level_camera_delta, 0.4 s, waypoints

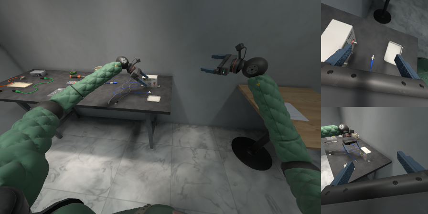R 272 218 616, -69 14 71, 64 -34 69, 110. L -114 413 773, 74 67 1, 1 0 -100, 110. Camera 528, 0 67 74, 100 0 0

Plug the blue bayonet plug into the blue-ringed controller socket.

R500500500 L500508499500500500460
